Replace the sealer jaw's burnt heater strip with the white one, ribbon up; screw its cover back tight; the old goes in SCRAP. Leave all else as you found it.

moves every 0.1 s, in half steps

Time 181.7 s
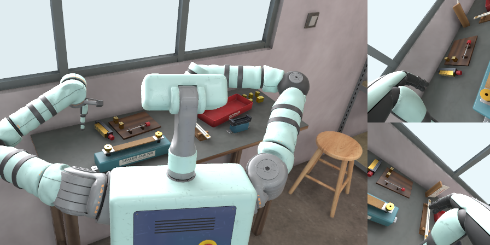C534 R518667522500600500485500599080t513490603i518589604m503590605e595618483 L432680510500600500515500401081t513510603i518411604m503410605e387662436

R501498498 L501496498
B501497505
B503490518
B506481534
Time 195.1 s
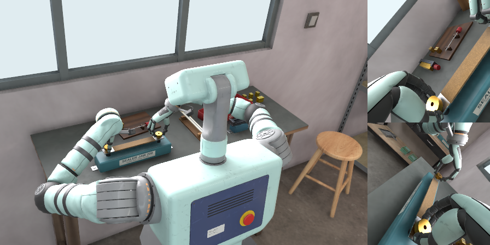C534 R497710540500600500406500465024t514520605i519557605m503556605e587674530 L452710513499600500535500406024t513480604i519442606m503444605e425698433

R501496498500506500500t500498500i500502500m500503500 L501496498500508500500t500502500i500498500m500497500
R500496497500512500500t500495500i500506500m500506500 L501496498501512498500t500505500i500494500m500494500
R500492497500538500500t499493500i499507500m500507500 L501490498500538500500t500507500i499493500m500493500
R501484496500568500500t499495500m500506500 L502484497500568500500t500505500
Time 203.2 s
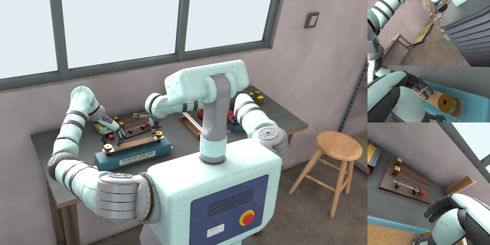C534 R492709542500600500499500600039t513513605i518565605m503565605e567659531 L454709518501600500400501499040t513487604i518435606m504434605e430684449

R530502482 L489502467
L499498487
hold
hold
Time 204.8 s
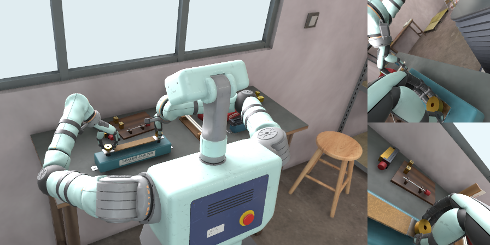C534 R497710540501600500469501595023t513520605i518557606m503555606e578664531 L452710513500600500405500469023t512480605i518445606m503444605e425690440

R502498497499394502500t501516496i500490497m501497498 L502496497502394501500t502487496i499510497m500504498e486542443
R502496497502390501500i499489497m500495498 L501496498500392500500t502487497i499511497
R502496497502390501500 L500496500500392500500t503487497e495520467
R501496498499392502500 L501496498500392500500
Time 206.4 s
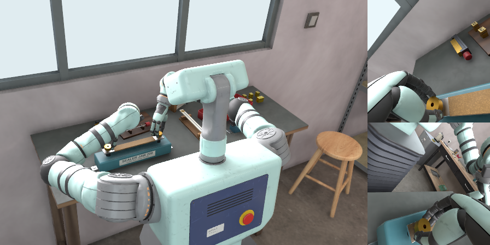C534 R497709540500600500453500412021t514523605i518557606m503555605e571670530 L452710513500600500589500454021t513478604i518445606m503444605e426684446

R502494497t499506499i500495499m500498500 L502494497t501494499i499505499m500502500e502498501
R502496497t501500500i500501500m499500500 L502496497t500501500i500499500m500499500e499494502
R501498496t500499500i500501500m500501500 L501496496e499494502
Rt500499500i500502500m500502500 L501498496t500501500i500499500m500498500e499496502
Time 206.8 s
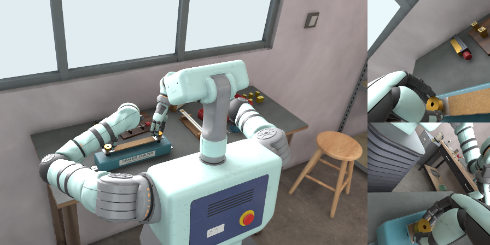C534 R497709540500600500453500412024t514521605i518558606m503556606e571670530 L452710513500600500589500454024t513479605i518443606m503443605e426682446

Rt500499500i500502500m500503500 Lt500502500i500498500m500498500
R501498498500506500500t500497500i500503500m500504500 L502498497500506500500t500503500i500497500m500497500e500506497
R501498498501542498500t499492499i500507499m500508499 L502498497500542500500t500508500i500490499m500492500e490526473
R502498497501580498500t499493500i500505500 L502496497500580500500t500506500i499493499m500494500
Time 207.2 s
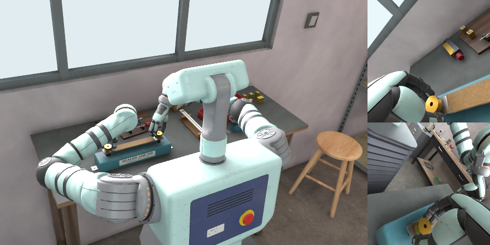C534 R497710540501600500435501424035t514516605i518564605m503563605e574671530 L452710513500600499576499436035t513484605i518436606m503437605e424684444

R501496496502596501500t499496500m501504500 L502496497500596500500e480550436
R501496496500598503500i500501500 L501496496502600501500
R501496498499598502500 L500496497503600500500
R501498498500598500500e542484500 L500498497501600498500i500501500e483512458
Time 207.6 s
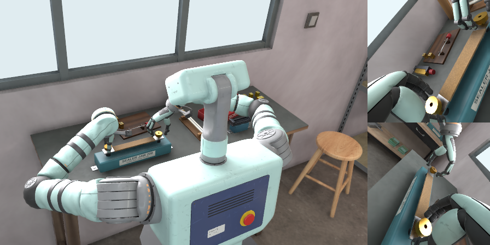C534 R498710540501600500401501489040t513513605i518565605m504565605e590670530 L452710513499600500511500401040t513487605i517434605m503435605e419690431

R498496499502598501500 L498498496500600500500
R498496499500600503500 L500498497500600500500
R500496497499600502500 L500496497498598499500e505498514
R501496498500600500500 L500496497501598498500
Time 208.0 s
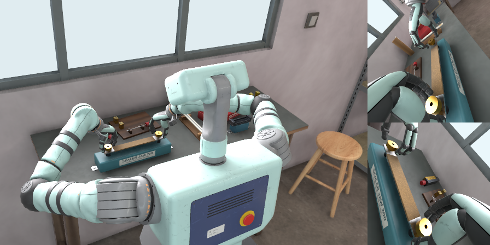C534 R497710539501600499420501560040t513513605i518566605m504565605e591666531 L452710513500600500440500420040t513487605i518435605m503435605e418691429

R500496500500600500500 L500496500501600498500
R500496500502600501500 L500496500500600500500
R500496500501600498500 L501496498500600500500
R500496500501592498500 L502496497500592500500
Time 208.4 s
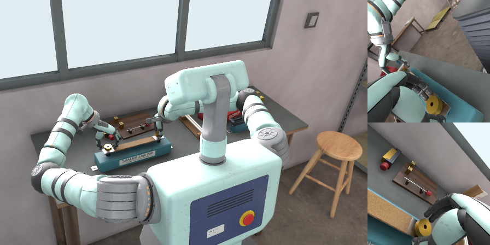C534 R497710540500600499482501598040t513513605i518566605m504565605e577661532 L451710513501600500401501483040t513487605i518435605m503435605e422685440

R501494498501556498500 L502496497502556501500
R502494497501520498500 L502496497502518501500
hold
hold
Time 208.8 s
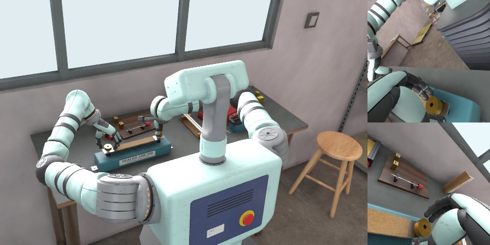C534 R497709540500600500499500600040t513513605i518566605m504565605e570658531 L451710513500600501400500499040t513487605i518435605m503435605e424682445

R501498498500498500500t500504500i500497500m500497500 L503496500500496500500t500497500i500503500m501503500
R500498500500494500500t500506500i500495500m500495500 L503496500500494500500t500495500i500505500m501505500
R501498498500492500500i500495500m500495500 L501498498500494500500t500495500m500505500
R502498497500494500500t500505500i500495500m500495500 L500498497500494500500t500495500i500505500m500505500
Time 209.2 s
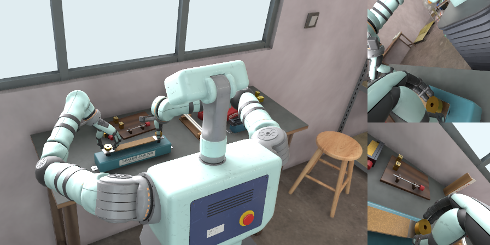C534 R497710540500600500496500600031t513518605i518561605m504561605e571658531 L452710513500600500400501496032t513483605i517439605m504439605e424682444

R502496497500494500500t500505500i500495500m500495500 L501496498500492500500t500495500i500505500m500505500
R501496498500492500500t499505500i500495500m500495500 L501496498500492500500t500495500i500505500m500505500
R501496498500486500500t499505500i500495500m500495500 L502496497500488500500t500495500i500505500m500505500
R501498498500476500500t500502500i500499500m500499500 L502498497500476500500t500498500i500501500m500501500e499516487
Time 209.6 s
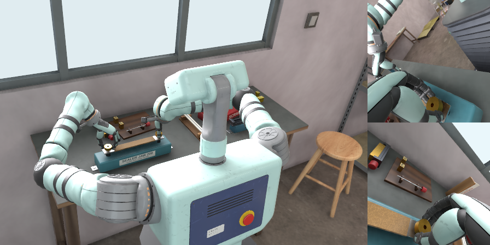C534 R497709540500600500486500599023t513521605i518557606m504556606e573659531 L452710513500600500401501486023t512480605i518444606m503444606e423683443

R502498497500444500500t500507498i500496499m500499499 L501498498500442500500t501493498i500503499m500501499
R502498497499410502500t501513496i500493498m500497498 L501498498499408502500t502488497i500506498m500503499
R502498497499394502500t501515495i499491497m500495498 L502498497500394500500t502485496i500509497m500504498e476530441
R502496497500390500500 L501496498503392500500t502487496
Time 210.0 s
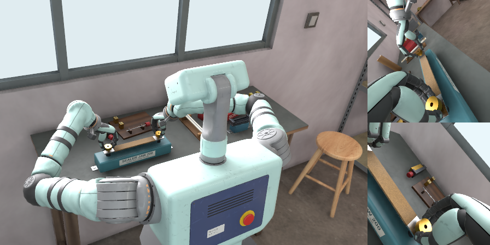C534 R497710539501600500427501569021t514523604i518557605m503556605e587665531 L452710513500600500432500427021t512478604i518444605m503444605e419689432

R501496498500390500500i499490497m500494498 L501496498500392500500t502486496i499509497m500506498
R503496500499390502500 L501496498500392500500i499509498e497502488
R503496500499392502500t500513496 L501496498503392500500
R501496498499392502500 L501496498501390498500
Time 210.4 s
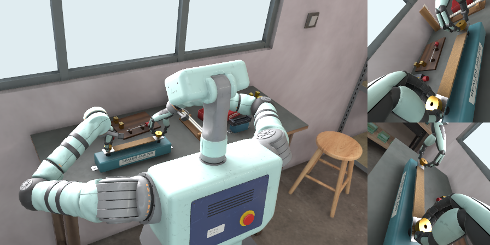C534 R497710540502600501400501503020t514523604i517557605m503556605e592668530 L452710513500600500497500400021t513477604i518443605m503444605e417689428

R501496498499390502500 L501496498500390500500
R501496498497390500500 L501496498499390502500
R501494498499390502500 L501496498499390502500
R501492498500398500500t498513497 L501494498499400502500e526434573
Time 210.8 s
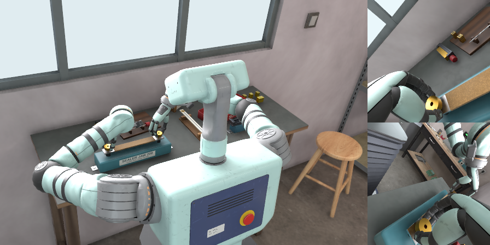C534 R497710540500600500431500428020t514523604i517557605m503556605e578671530 L452710513500600500573500431021t513477604i518443605m503444605e422685441

R500490497500436500500 L501492498500438503500e509430549
R500488497 L500488497500478500500e500458520
R501490496501496498500
L501490496500500500500
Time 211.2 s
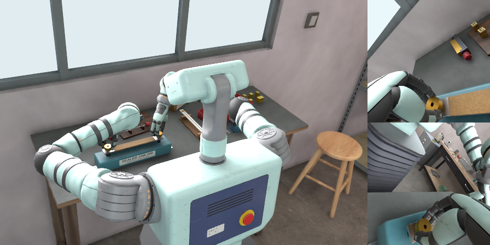C534 R497709540500600500454500411021t514523605i518557605m503556605e571669530 L452709513500600500589500454021t513478604i518444605m503444605e423675447

hold
hold
Rt499507498i500495499m501497499 L502494497t501493499i499505499m500503499
R500494497t500499500i500499500m500499500 L501496496t499500500i500501500m500501500e500490503
R500496497i500501500m500501500 L501496496t500501500i500499500m500499500e498484503
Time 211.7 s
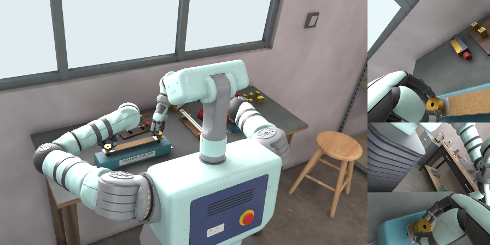C534 R497709540500600500454500411023t514521605i518557606m503556605e571669530 L452709513500600500589501454023t512479605i518443606m503444606e423673447

R502498497t500499500i500502500m500502500 L502498497t500501500i500498500m500498500e500490503
Rt500499500i500502500m500503500 Lt500502500i500498500m500497500
R501498498500508500500t500498500i500503500m500503500 L500498497500506500500t500503500i500498500m500497500
R500500497500542500500t499492500i500507500m500508500 L502500497500542500500t500507500i500493500m500492500
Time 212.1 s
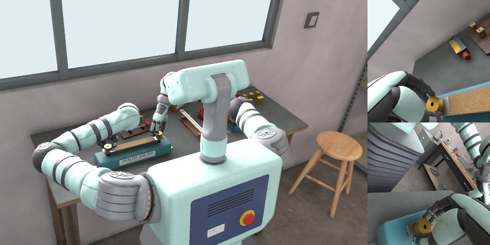C534 R497709540500600500448500415028t514519605i518560606m503560605e571669530 L452710513500600500585500448029t512481605i518440606m503440606e422672446

R500498497500580500500i500506500m500506500 L502498497498580499500
R502496497500596500500t499495500 L501496496500596500500m501496500e475560435
R502496497502598501500 L501496496503598500500
R501498496502600501500 L500498497503598500500i500500499
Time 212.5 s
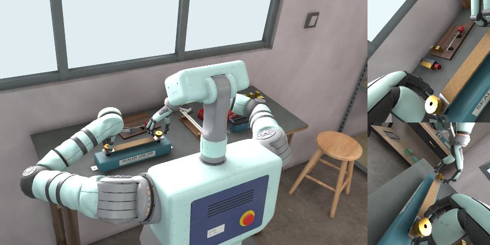C534 R497710540501600501404501471039t513513605i518566606m503565605e587670531 L452710513500600500530500405040t512486605i518434606m503435606e417683433

R500496497499600502500 L500496497500600500500
R500496497499598502500e520480500 L500498497500600500500
R500496497500598500500 L498498499501600498500e500510490
R500496500500598500500 L500496497500598497500
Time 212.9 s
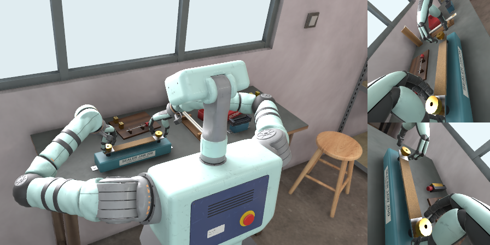C534 R497710539501600500410501544039t513513605i518566606m503565605e593665531 L452710513499600500456499410040t512487605i518434605m504435606e414685427

R500496500502600501500 L501496498501598498500
R500496500502600501500 L500496500501600498500
R500496500500600500500 L501496498500600500500
R500496500500600500500 L501496498502600501500
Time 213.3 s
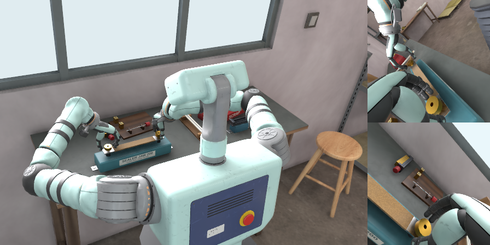C534 R497710540500600499465501594039t513513605i518566606m503565605e581661532 L451710513500600500406500465040t512487605i518434605m504435606e418683435

R501496498501592498500 L501496498500592500500
R501496498501558498500 L502496497500556500500
R501496498501522498500 L504496498502520501500
hold
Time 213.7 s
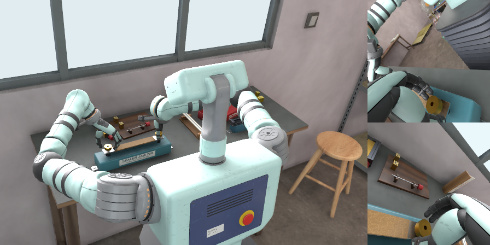C534 R497710540500600500499500600039t513513605i518566606m503565605e570656531 L451710513501600501400501499040t512487605i518434605m504435606e422679444

hold
R502498497500496500500t500505500i500496500m500497500 L502496497500496500500t500497500i500502501m500503500
R501498498500494500500t500507500i500494500m500495500 L501498498500494500500t500495500i500505501m500506500
R501496498500494500500t500507500i500494500m500495500 L501498498500492500500t500495500
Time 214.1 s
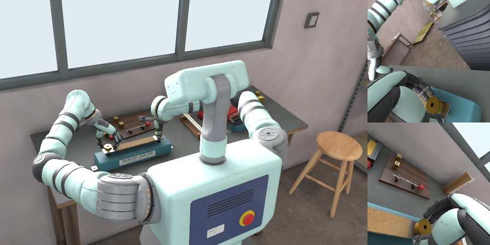C534 R497710540500600500497500600031t513518605i518561606m503561605e571657531 L452710513500600501400500497033t512484605i518437606m504439606e422679444

R501496498500492500500t500506500i500494500m500494500 L501496498500492500500t500495500i500506500m500506500
R502496497500492500500t500506500i500494500m500494500 L500496497500492500500t500495500i500507500m500506500
R502496497500492500500t499501500i500494500m500494500 L501496498500492500500t500495500i500507500m500506500
R501498498500488500500t499500499i500498499 L501496498500488500500t500495500i500507500
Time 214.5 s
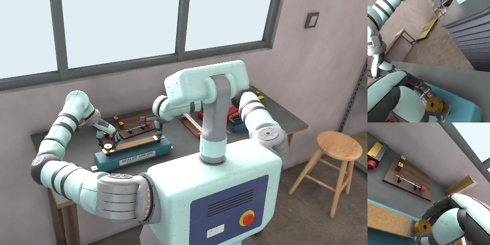C534 R497709540500600500490500600023t513521605i518557606m503556606e572657531 L452710513500600500400500490024t512480605i518444606m504444606e421679443

R501498498500476500500t500507498i500495499m501498499 L501498498500476500500t501496499i499504499m500502499e497514488
R502498497500442500500t500513497i500493498m501498499 L502498497500442500500t501491497i499507497m500503498
R502498497500410500500t501517495i499490497m501497498 L502498497499408502500t502486496i499510497m500505498
R502496497500394500500t501515496m500495498 L501496498500394500500i499509497
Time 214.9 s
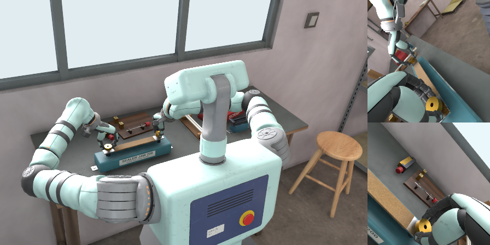C534 R497710540501600500443501582021t514523604i518556606m504556605e582662532 L452710513499600499418499442022t512479604i518444606m503445606e417683434

R502496497499390502500 L501496498503392500500m500505498e479512450
R503498500499390502500t500514496 L501498498502392501500
R503496500499390502500 L501496498500392500500
R503496500499392502500 L502496497501390498500
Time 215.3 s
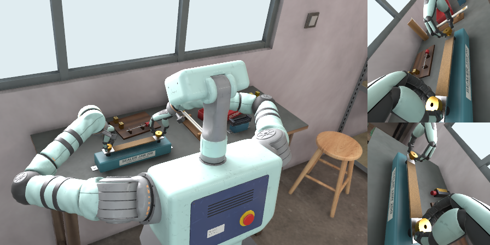C534 R497710540501600500401501513021t514523604i517557605m503556605e593666531 L452710513500600499487499401022t512478604i518444606m503445605e413683427

R503496500499392502500 L500496497501390498500e514494532
R501496498499392502500 L501496498500392500500
R501496498499390502500 L501496498499392502500
R501494498500390500500 L501496498499390502500
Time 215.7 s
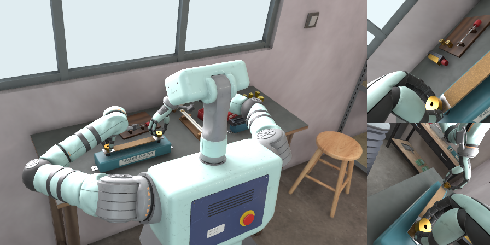C534 R498710540500600501424500436021t514523604i518557605m503556605e584670531 L452710513501600500565499424021t513478604i518443606m503444605e418680437

R500494497500398500500 L502494497500398503500
R500492497498436499500 L502490497499436504500
R501490496 L502488497
R501490496501496498500
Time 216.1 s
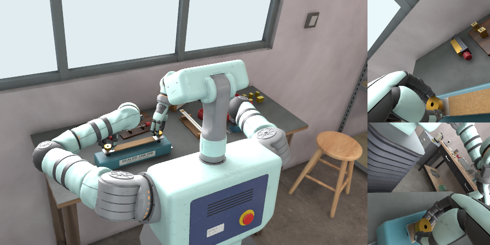C534 R497709540500600500453500412021t514523604i518556605m503556605e571669530 L452709513500600500589500454022t513478604i518444606m503444605e422672447

L501490496500500500500t500488497i500511497
hold
hold
hold
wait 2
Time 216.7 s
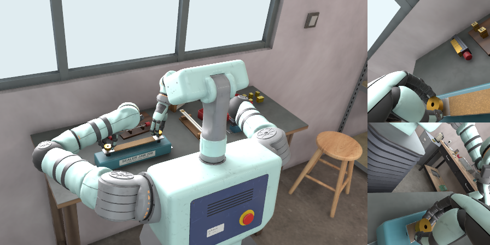C534 R497709540500600500454500411021t513523604i518556605m503556605e571668530 L452709513500600500589500454021t513478604i519444606m503445605e422671447

R502494494
hold
hold
hold
L502494497t500494499i499505499m500502499
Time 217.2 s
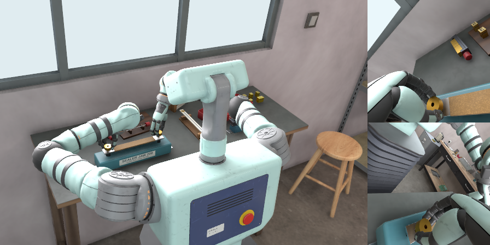C534 R497708540500600500454500411021t513523604i518556605m503556605e571668530 L452709513500600500589500454022t513478604i519444606m503445605e422671447

L502496497t500499500i500500501m500501500
L502496497t500501500i500499500m500499500
L502498497t500502500i500499500m500498500
R501498498 Lt500502500i500498499m500498500
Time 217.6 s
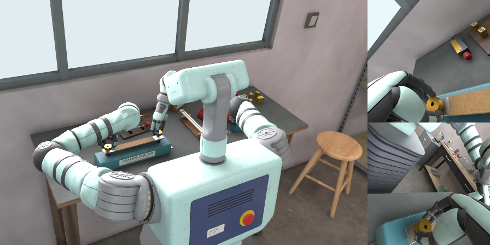C534 R497708540500600500454500411021t513523604i518556605m503556605e571668530 L452709513500600500589500454026t513480605i519442606m503443606e422672447

L501498498500506500500t500503500i500498500m500497500
L502498497500542500500t500507500i500492499m500492500
L501498496500580500500i499493500
L499498494500596500500t500504500
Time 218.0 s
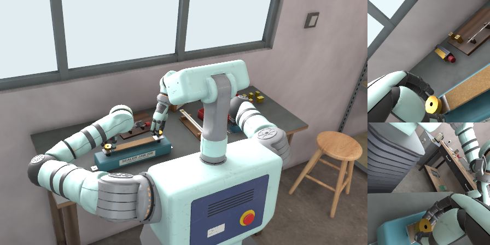C534 R497708540500600500454500411021t513523604i518556605m503556605e571668530 L452710513500600499563499423039t513486605i518435606m503435606e420679441

L501496496500598500500i499499500
L500496497503600500500
L500498497501600498500
L501498498501600498500
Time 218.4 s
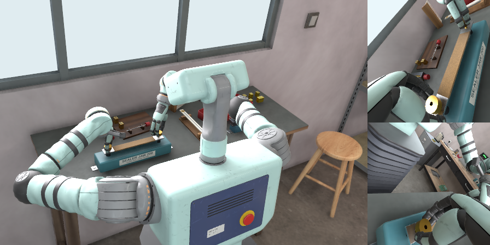C534 R497708540500600500454500411021t513523604i518556605m503556605e571668530 L452710513499600499492499400040t513487605i518435606m503434606e414683428

L501496498501600498500e499510492
L500496497501598498500
L501496498500598500500
L501496498500600500500e524496549
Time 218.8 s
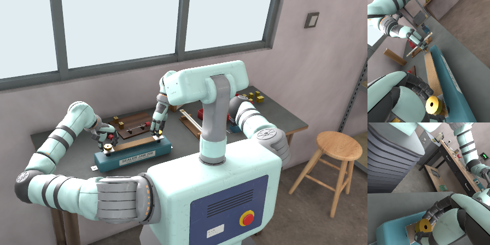C534 R497708540500600500454500411021t513523604i518556605m503556605e571668530 L452710513500600500433500426040t513487605i518435606m503434606e415684429

L501496498500600500500
L501496498500600500500
L502496497500592500500
L502496497500556500500
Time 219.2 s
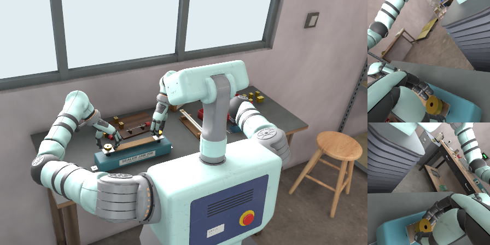C534 R497708540500600500454500411021t513523604i518556605m503556605e571668530 L452710513501600500400501496040t513487605i518435606m503434606e421680443

L501496498500518500500
hold
L502496497
Lt500496500i500503500m501504500
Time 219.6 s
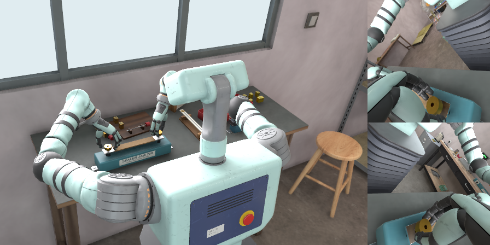C534 R497708540500600500454500411021t513523604i518556605m503556605e571668530 L452709513501600500400501499040t513487605i518435606m503434606e422679444

L502498497500498500500t500494500i500506500m501506500
L502498497500494500500m500506500
L500496497502492501500t500495500i500506500m500506500
L500496497502492501500t500495500i500506500m500506500
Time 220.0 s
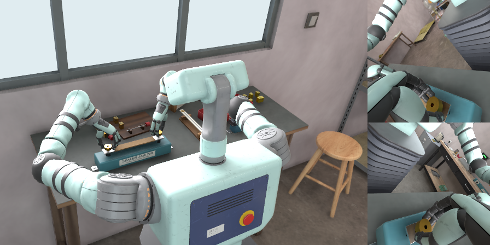C534 R497708540500600500454500411021t513523604i518556605m503556605e571668530 L452710513500600500400500495026t513481605i518442606m504442606e422679443

L501496498500494500500t500495500i500506500m500506500
L501496498500492500500t500500499i500501500m500506500
L501498498500488500500t500495499i500504499m500502499
Rt501513496i500490497m501494497 L500498497500476500500t501489498i500507498m500502498
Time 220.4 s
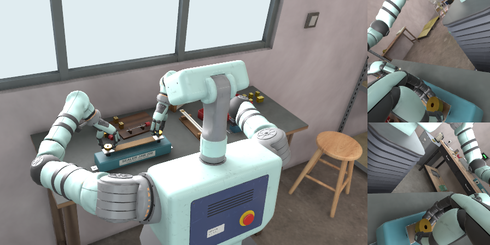C534 R497708540500600500454500411021t513523604i518556605m503556605e571668530 L452710513500600500401500486023t512480605i518444606m504445606e421680442

L500498497500442500500t501485496i499509497m500504497
L501496498500410500500t502489497i499507498m500504498
L502496497500394500500t502489497i499508498e474520440
L502496497502390501500t502488497i500509498
